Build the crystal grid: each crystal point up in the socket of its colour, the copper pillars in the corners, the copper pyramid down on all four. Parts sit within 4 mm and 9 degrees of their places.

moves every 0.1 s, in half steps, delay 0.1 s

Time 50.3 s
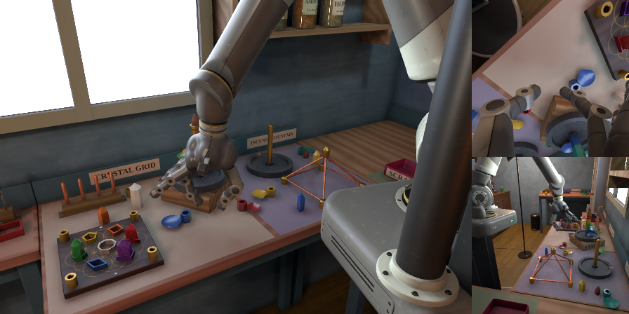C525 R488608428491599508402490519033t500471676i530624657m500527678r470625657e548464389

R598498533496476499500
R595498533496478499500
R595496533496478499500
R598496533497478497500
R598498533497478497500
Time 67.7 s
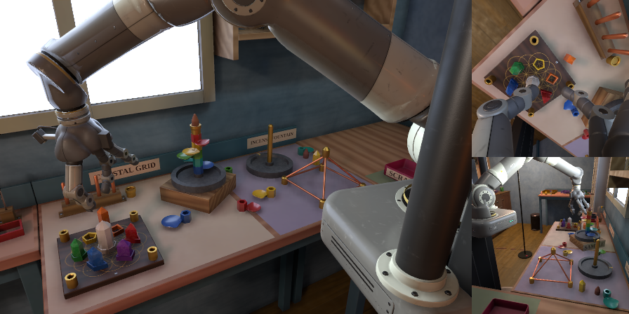C525 R423598420504600509527490596040t500467676i530624657m500530678r470625657e505496376

R479526556502536501500
R480538548502536501500
R482548540502534501500
R488548527502526501500
R494540513500516503500
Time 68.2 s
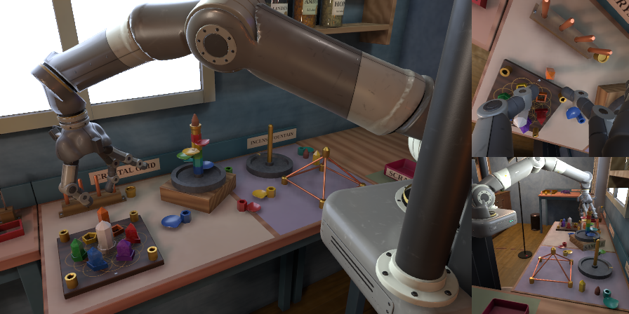C525 R417607434507599508558489581040t500467676i530624657m500530678r470625657e497512384

R499520504500508503500
R502506501
hold
hold
R500514500t500505500m500495500
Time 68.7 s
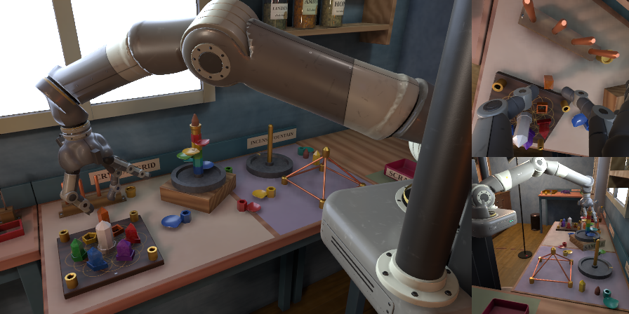C525 R417612436507599508564490576040t500467676i530624657m500530678r470625657e496516385

R502530501
R502540501t500501500m500499500
R500538500t500504499i500498502m500494498r500499501
R501522498t500499500i500501500m500499500r500500499
R500506500t500503500i500499501m500495499r500499500
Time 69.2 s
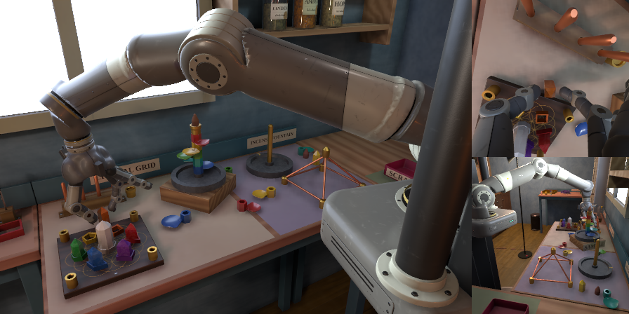C525 R417620436507599508564490576032t500471676i530624657m500526678r470624657e494519386

Rt500505499i500494505m500493498r500497503
Rt500507498i500491507m500489497r500494505
Rt500502500i500504496m500499501r500505495
R500500500501500498500t500502501m500500502
Rt500498501i500511491m500503502r500506494
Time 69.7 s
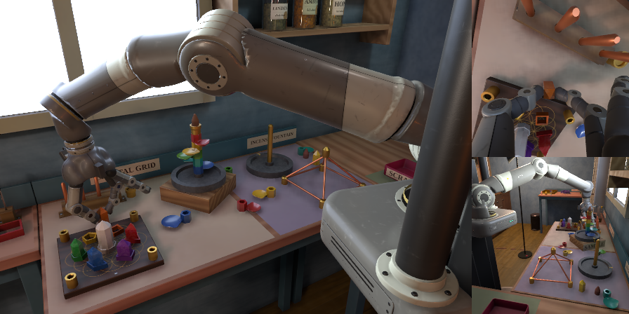C525 R417621436507599508564490576019t500476675i530615665m500518676r470620661e494520386

R501502498t500502500i500505495m500496499r500501500
Rt500506499i500499501m500490497r500494505
Rt500504501i500503497m500496501r500501499
Rt500499500m500502501r500502498
Rt500501499i500502498m500498499r500502498
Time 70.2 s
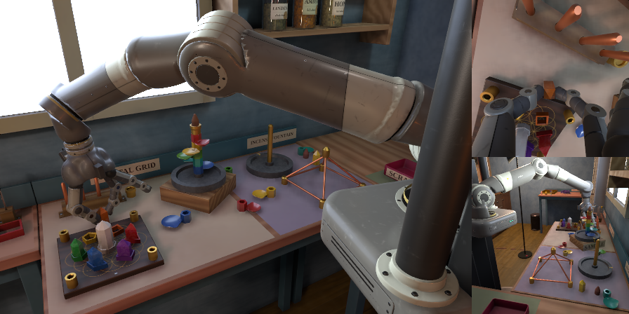C525 R417621436507599508564489576016t500477676i530622659m500517678r470621660e494520386

Rt500504498i500497502m500492496r500495504
Rt500506498i500493505m500490496r500492506
Ri500492506r500492506
R500494500t500507498i500494504m500491497r500492506
R500488500i500498501r500492505
